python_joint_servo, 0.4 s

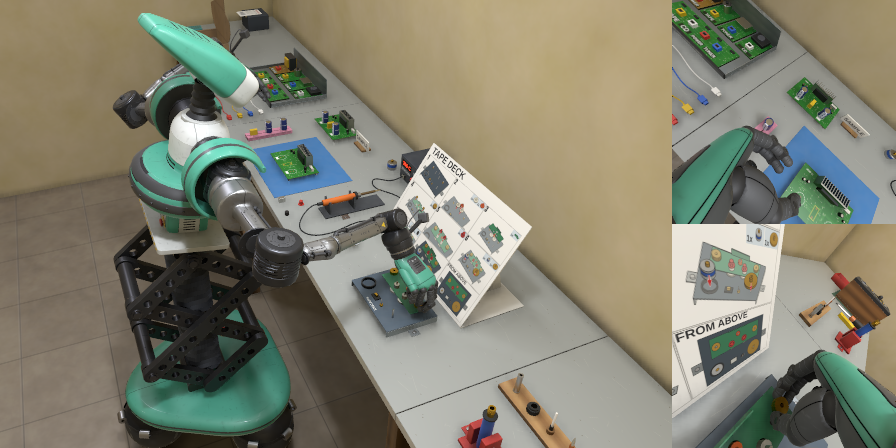R joints 84 92 -84 114 49 -84 99, 437 -514 46, -1 0 -100, 31 -95 0, 12, tips 14 31 124, 23 58 125, 6 60 126, -10 40 61, -21 40 55. L joints 139 128 -101 128 93 -83 80, 363 425 199, 33 -72 -61, -53 -67 51, 32, tips 15 -24 124, 24 -70 125, 6 -70 125, -10 -40 66, -21 -39 60. Torso joints 192. Base. Camera -210 -1427 1096, 34 73 -60, 91 -41 2
right.servo_j([1.463, 1.603, -1.469, 1.982, 0.859, -1.473, 1.733])
right.gripper.move(0.012)
right.move_thumb(0.014, 0.031, 0.124)
right.move_index(0.023, 0.058, 0.125)
right.move_middle(0.006, 0.060, 0.126)
right.move_ring(-0.010, 0.040, 0.061)
right.move_little(-0.021, 0.040, 0.055)
left.servo_j([2.418, 2.229, -1.760, 2.228, 1.627, -1.447, 1.401])
left.gripper.move(0.032)
left.move_thumb(0.015, -0.024, 0.124)
left.move_index(0.024, -0.070, 0.125)
left.move_middle(0.006, -0.070, 0.125)
left.move_ring(-0.010, -0.040, 0.066)
left.move_little(-0.021, -0.039, 0.060)
torso.move(0.192)
base.move(0.000, 0.000, 0.000)

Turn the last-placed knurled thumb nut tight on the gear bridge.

right.servo_j([1.546, 1.313, -1.504, 1.622, 1.108, -1.945, 2.432])
right.gripper.move(0.000)
right.move_thumb(0.021, 0.064, 0.110)
right.move_index(0.021, 0.045, 0.120)
right.move_middle(0.005, 0.044, 0.118)
right.move_ring(-0.010, 0.041, 0.058)
right.move_little(-0.021, 0.041, 0.052)
left.servo_j([2.417, 2.231, -1.762, 2.231, 1.625, -1.446, 1.401])
left.move_thumb(0.015, -0.023, 0.124)
left.move_index(0.024, -0.071, 0.125)
left.move_little(-0.022, -0.039, 0.059)
torso.move(0.193)
